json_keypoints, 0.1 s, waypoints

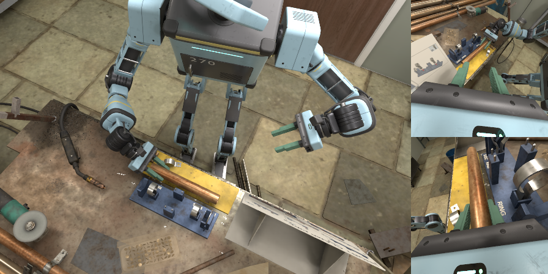R 458 -115 37, 21 82 -54, 97 -25 0, 37. L 398 241 318, 22 -80 -56, -96 -27 1, 47. Base. Camera 949 58 1148, -53 -4 -85, -19 98 8
{"right": {"points": [432.3, -213.1, 101.5, 429.9, -108.1, 36.8, 485.2, -122.4, 36.7]}, "left": {"points": [371.1, 337.0, 385.5, 365.6, 232.1, 318.5, 429.9, 250.4, 318.0]}, "base": [0.0, 0.0, 0.000]}

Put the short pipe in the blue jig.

{"right": {"points": [433.4, -220.7, 112.2, 450.5, -120.3, 48.0, 469.7, -125.6, 48.0]}, "left": {"points": [370.6, 336.6, 385.7, 365.3, 231.7, 318.8, 429.5, 250.4, 317.8]}}
